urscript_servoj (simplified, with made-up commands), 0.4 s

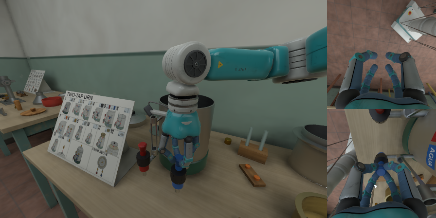R joints 54 54 -64 126 -108 91 5, 340 -202 180, -1 0 -100, -27 -96 0, 16, tips 0 -16 122, 15 0 122, 0 13 122, -15 0 122. L joints 60 88 -49 125 -80 92 -43, 354 354 332, 0 -1 -100, -10 -100 1, 30, tips 0 22 123, 22 0 123, 0 -22 123, -22 0 123. Torso joints 503. Base. Camera 156 -47 397, 80 -48 -35, -51 -86 0
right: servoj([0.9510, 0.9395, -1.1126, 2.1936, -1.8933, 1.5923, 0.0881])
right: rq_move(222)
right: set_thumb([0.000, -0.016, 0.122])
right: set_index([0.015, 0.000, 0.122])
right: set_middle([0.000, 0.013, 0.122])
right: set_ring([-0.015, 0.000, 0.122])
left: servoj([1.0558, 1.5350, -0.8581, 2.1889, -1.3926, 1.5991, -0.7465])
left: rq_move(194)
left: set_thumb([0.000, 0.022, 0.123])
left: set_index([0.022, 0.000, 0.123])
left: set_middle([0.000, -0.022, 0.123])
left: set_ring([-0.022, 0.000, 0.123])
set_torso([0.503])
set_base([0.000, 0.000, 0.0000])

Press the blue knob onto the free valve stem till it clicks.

right: servoj([0.9458, 0.9377, -1.1169, 2.1862, -1.9013, 1.5865, 0.0825])
right: rq_move(252)
right: set_thumb([0.000, 0.010, 0.103])
right: set_index([-0.022, 0.000, 0.091])
right: set_middle([0.000, -0.024, 0.089])
right: set_ring([0.022, 0.000, 0.091])
left: servoj([1.0564, 1.5336, -0.8585, 2.1879, -1.3929, 1.6000, -0.7461])
set_base([0.000, 0.000, 0.0005])
